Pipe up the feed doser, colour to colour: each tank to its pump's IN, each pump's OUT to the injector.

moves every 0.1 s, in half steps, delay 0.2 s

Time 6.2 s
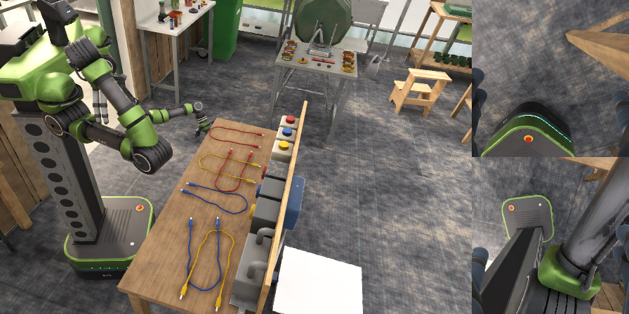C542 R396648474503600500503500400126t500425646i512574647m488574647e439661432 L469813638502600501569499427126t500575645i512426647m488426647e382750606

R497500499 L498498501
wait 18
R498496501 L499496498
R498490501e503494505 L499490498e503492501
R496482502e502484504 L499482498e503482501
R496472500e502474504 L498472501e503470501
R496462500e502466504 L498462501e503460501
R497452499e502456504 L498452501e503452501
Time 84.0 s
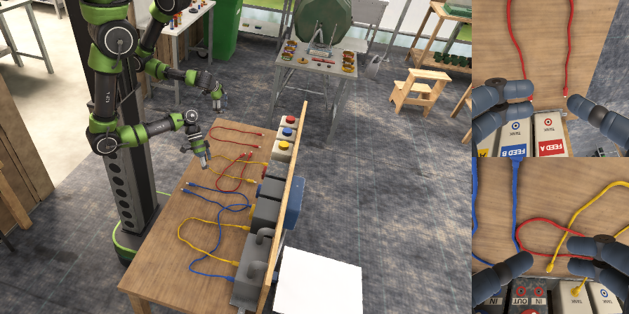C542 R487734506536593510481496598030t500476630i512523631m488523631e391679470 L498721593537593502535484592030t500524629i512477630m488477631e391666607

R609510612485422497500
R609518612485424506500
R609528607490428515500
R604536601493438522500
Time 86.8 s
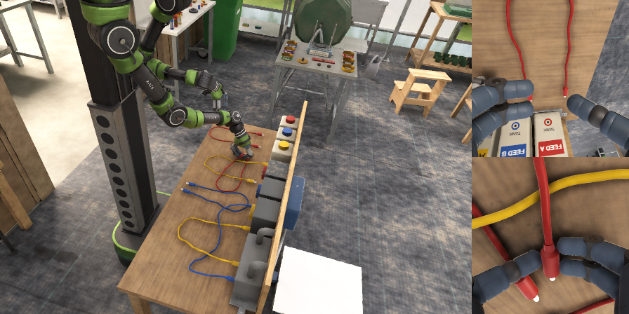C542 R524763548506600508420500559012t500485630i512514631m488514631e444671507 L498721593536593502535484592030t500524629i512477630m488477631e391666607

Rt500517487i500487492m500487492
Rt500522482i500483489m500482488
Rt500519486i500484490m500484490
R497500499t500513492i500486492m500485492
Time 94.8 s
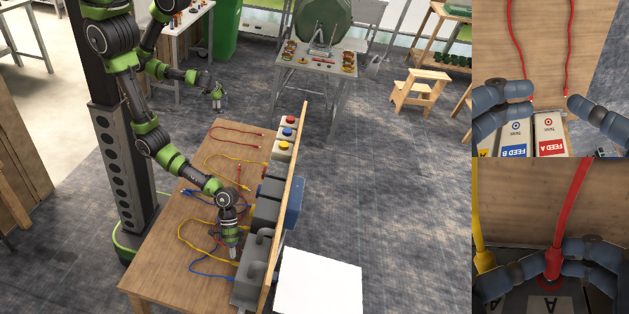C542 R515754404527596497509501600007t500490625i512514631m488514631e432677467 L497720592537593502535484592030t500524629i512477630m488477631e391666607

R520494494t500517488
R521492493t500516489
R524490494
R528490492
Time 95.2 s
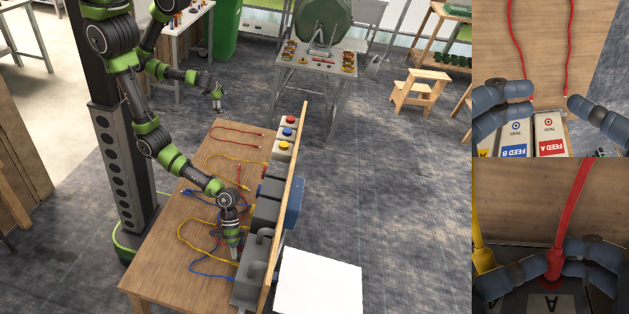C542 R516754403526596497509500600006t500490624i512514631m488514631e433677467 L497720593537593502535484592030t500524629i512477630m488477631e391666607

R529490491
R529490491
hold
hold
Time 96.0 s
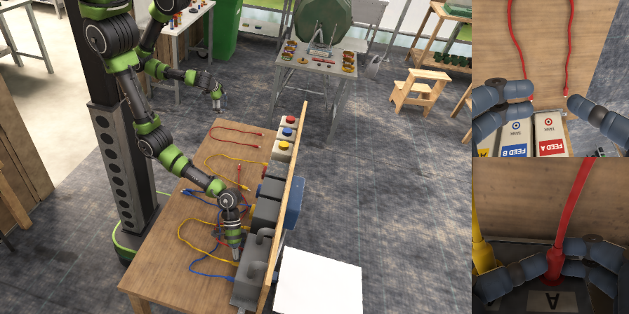C542 R518754403526596497508500600007t500490624i512514631m488514631e435676466 L497720592537593502535484592030t500524629i512477630m488477631e391666607

R495496503t500504498i500495498m500494498
Rt500499500i500501500m500501500
Rt500498500i500502500m500502500
R499494503t500498499i500503499m500503499
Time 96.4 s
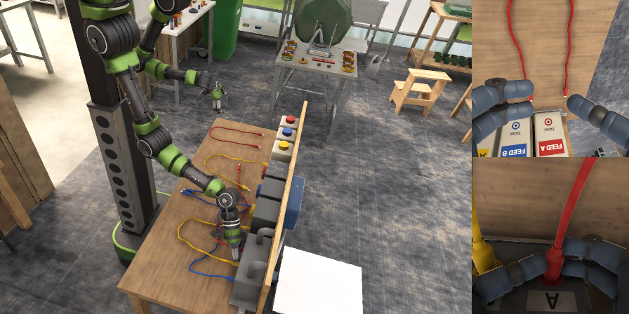C542 R518754403527596497508501600009t500489625i512515631m488515632e433677467 L498721592536593502535484592030t500524629i512477630m488477631e391666607

Rt500497499i500504499m500504499
R496490502
R482476509t500498500i500502500m500502500
R465454519t500497502
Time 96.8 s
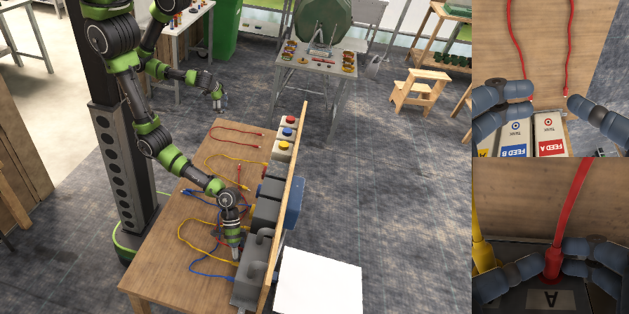C542 R518753403527596497508501600015t500486624i512518631m488518631e433677467 L498721592537593502535484592030t500524629i512477630m488477631e391666607

R445428541497506495500t500496504
R435412564494514492500t500493504i500504500m500504499
R444412598489520488500t500494503
R463424622487526484500t500495502
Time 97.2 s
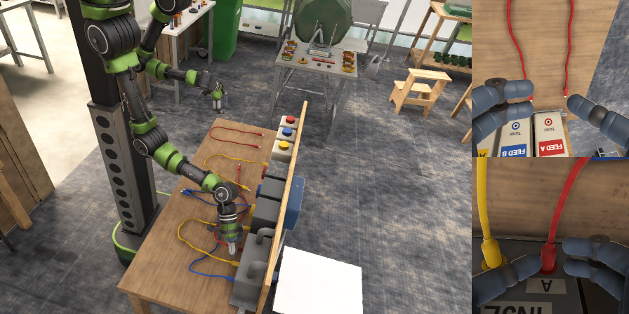C542 R512745407528596496510501599020t500482627i512519631m488519631e423680474 L498721592536593502535484592030t500524629i512477630m488477631e391666607

R488444640491528482500
R508462647500528482500
R522478652509528484500
R529490652520528487500
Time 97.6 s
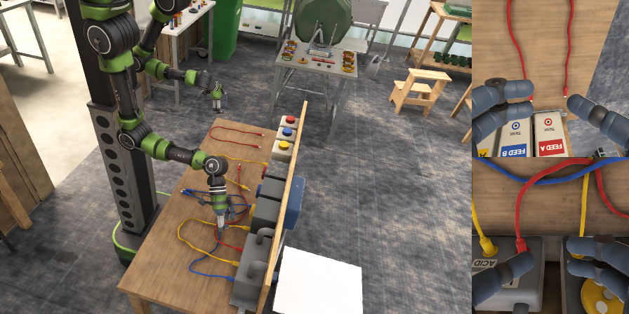C542 R506733427535592485525506597030t500476630i512523631m488523630e409681482 L497720593537593502535484592030t500524629i512477630m488477631e391666607

R532500653529526491500
R532510653534526496500
R531522651538524498500
R528534650538522503500
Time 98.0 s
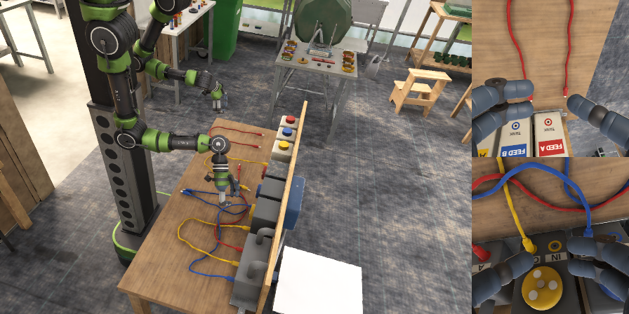C542 R512732455540591491541491591030t500476630i512523631m488523630e411681482 L498721592537593502535484592030t500524629i512477630m488477631e391666607

R527546644534520504500
R522556635530516505500
R516554611521512505500
R509546586513508502500
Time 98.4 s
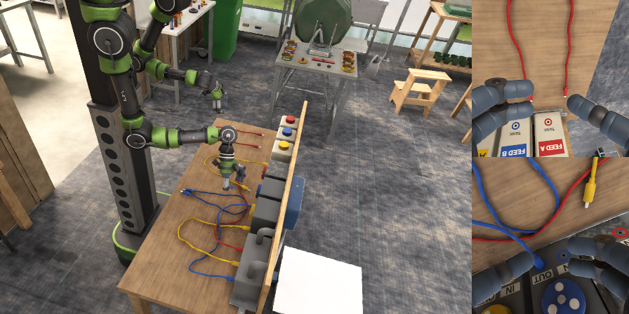C542 R516737477539592502551476583030t500476630i512523631m488523630e418681483 L498721593537593502535484592030t500524629i512477630m488477631e391666607

R505528552
hold
R499504507
hold
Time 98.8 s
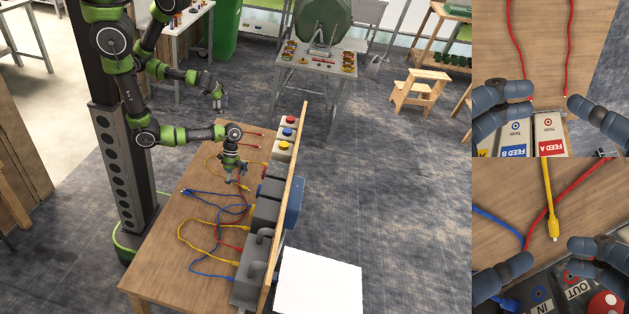C542 R518744491538592507555472578030t500476630i512523631m488523630e422680484 L498721593537593502535484592030t500524629i512477630m488477631e391666607

hold
hold
R512516501496498505500t500502499i500499500m500499500
R523534501490496507500t500507496i500495498m500495498
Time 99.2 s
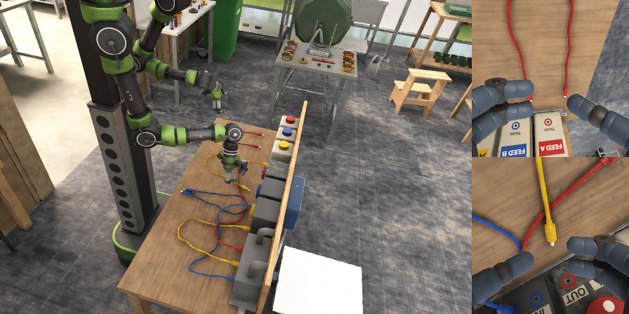C542 R518745491538592507555471578030t500476630i512523631m488523630e422680484 L498721593537593502535484592030t500524629i512477630m488477631e391666607

R535554502485494510500t500503499i500498499m500498500
R538566503483494511500t500507497i500494498m500494498
R531566504487496509500t500500501i500499500m500499500
R521562505t500505499i500496499m500496499
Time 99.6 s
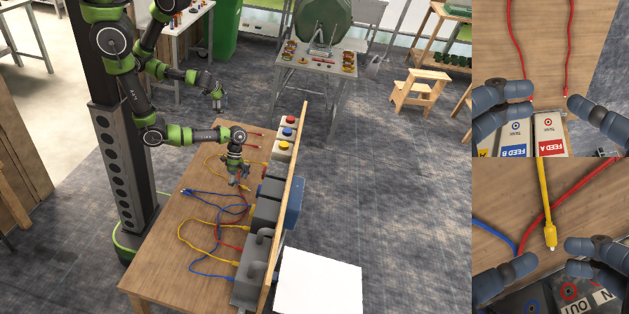C542 R523753491533595502554480581021t500481627i512520629m488520629e432678487 L498721593537593502535484592030t500524629i512477630m488477631e391666607

R509548504t500496503i500502502m500502502
R502534504t500501502i500498501m500498501
R499520503500500500500t500503502i500497501m500497501
R500512500i500495500m500496500
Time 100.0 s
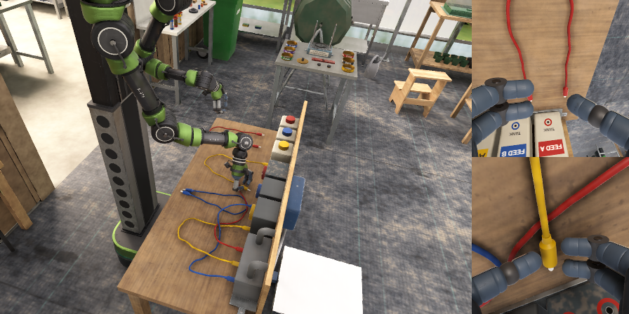C542 R526762492530595499554484582020t500482629i512518630m488518630e439676489 L498721593536593502535484592030t500524629i512477630m488477631e391666607

R500508500t500504500i500495500m500496500
R498508501t500499501i500495500m500498500
R498510501t500506496i500495497m500494497
Rt500515490i500489493m500488493
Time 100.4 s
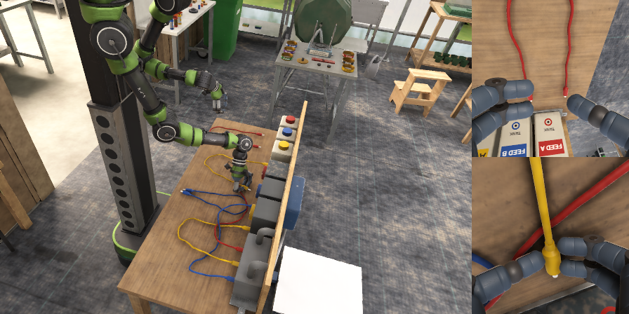C542 R526763492530595499554484583011t500486628i512514631m488515630e441675489 L497720593537593502535484592030t500524629i512477630m488477631e391666607

R497510499t500520485i500484490m500483490
hold
Rt500517488
hold
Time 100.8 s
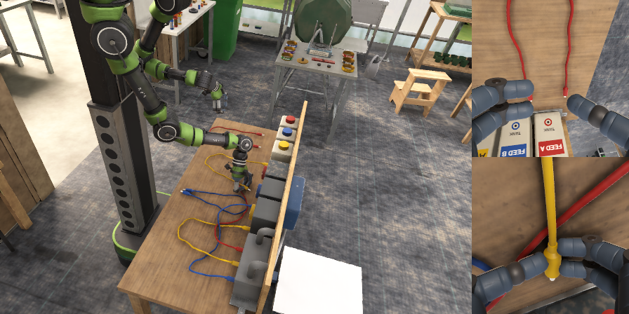C542 R526763493530595499554484583006t500490624i512513629m488514630e441675489 L498721593537593502535484592030t500524629i512477630m488477631e391666607

Rt500516490
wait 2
R495478491
R493450479500498500500
R488416456499492494500t500515490i500485491m500484491
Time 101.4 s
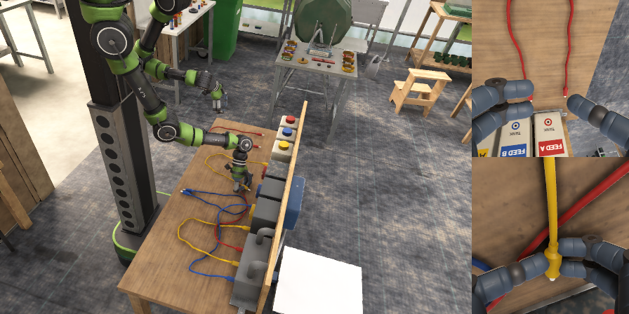C542 R526763492530595499554484583006t500491625i512513630m488514630e440676489 L498721593537593502535484592030t500524629i512477630m488477631e391666607

R481396435496486488500t500512493i500487493m500487493
R469396412490480485500m500486492
R458404396484476483500t500514491i500485492m500484491
R446432382480474488500t500517489i500483490m500483490
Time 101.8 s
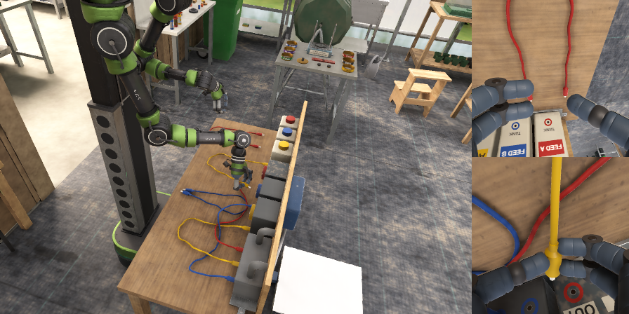C542 R523746481536593499546483587006t500491625i512514630m488514630e429679485 L498721593537593502535484592030t500524629i512477630m488477631e391666607

R438460375476472497500
R439494369477472508500t500516488m500482489
R454520371482472517500t500517488
R491550380490474524500
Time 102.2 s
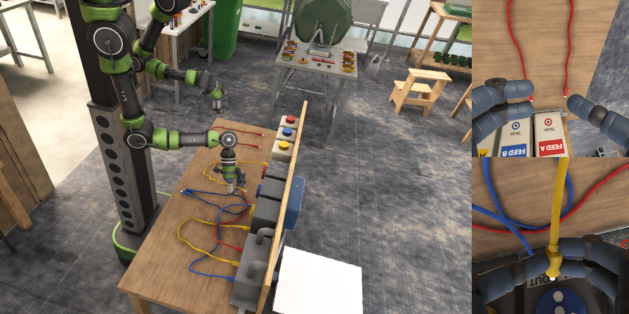C542 R515740463538592495532492594006t500491625i512514630m488514631e413681482 L498720593537593502535484592030t500524629i512477630m488477631e391666607

R525568398497478524500
R546566425499484519500
R550552449
R535530472
